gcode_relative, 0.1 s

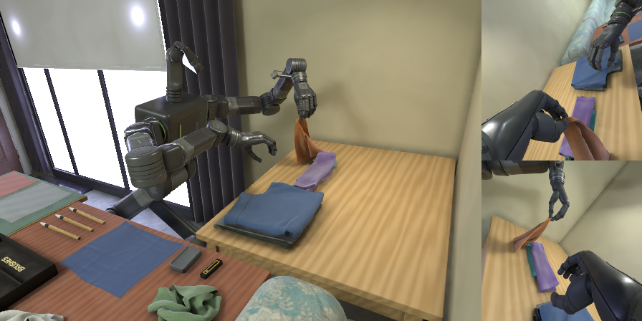R 451 -8 937, 33 34 -88, 62 63 47, 36, tips 15 21 124, 21 72 125, 4 73 125, -12 73 121, -27 76 109. L 517 233 1022, 6 -9 -99, -58 81 -11, 0, tips 19 -46 121, 22 -59 126, 5 -52 124, -12 -50 122, -28 -52 109. Base. Camera 916 -1047 1413, -44 81 -40, 89 45 -7

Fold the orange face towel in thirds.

T1 G91 G1 X0.0 Y0.0 Z0.0 A0.0 B0.0 C0.0 S36.5
T2 G91 G1 X5.7 Y-5.8 Z-6.5 A0.0 B0.1 C0.2 S0.0
